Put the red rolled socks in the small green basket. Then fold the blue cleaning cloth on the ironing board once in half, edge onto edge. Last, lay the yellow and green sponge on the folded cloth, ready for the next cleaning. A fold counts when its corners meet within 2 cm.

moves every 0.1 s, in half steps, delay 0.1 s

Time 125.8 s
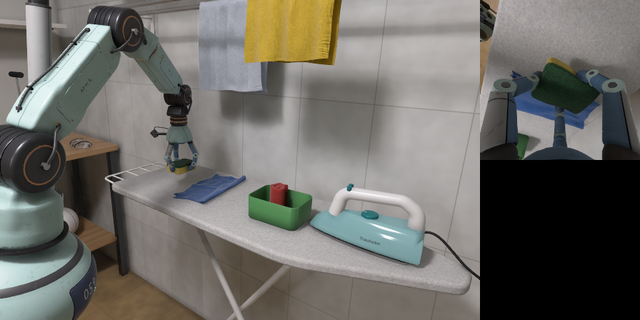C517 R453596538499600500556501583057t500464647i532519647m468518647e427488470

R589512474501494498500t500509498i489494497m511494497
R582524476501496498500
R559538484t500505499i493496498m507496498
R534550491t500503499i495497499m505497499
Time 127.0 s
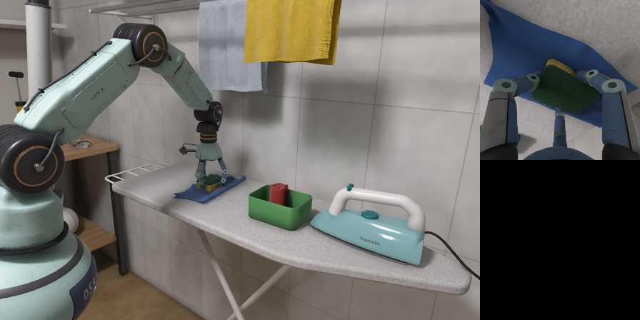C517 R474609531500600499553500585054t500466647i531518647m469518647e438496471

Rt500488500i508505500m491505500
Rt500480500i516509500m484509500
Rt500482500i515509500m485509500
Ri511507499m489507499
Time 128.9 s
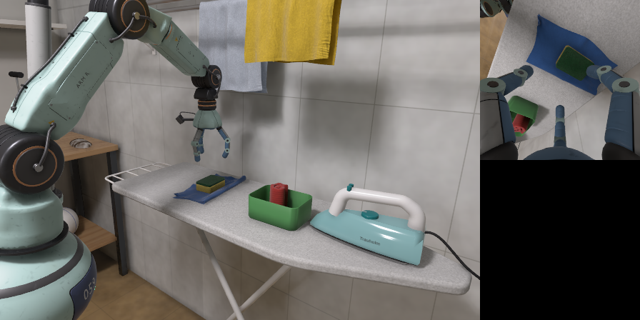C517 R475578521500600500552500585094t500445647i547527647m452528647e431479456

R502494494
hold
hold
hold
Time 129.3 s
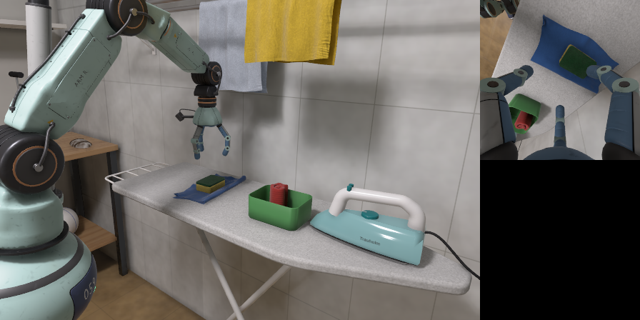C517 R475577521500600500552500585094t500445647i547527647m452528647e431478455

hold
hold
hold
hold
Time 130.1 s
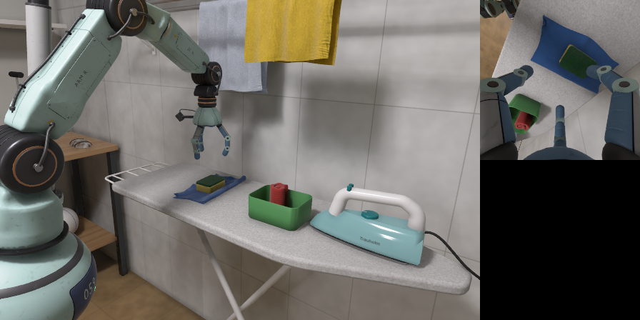C517 R475577521500600500552500585094t500445647i547527647m452528647e431478455

done
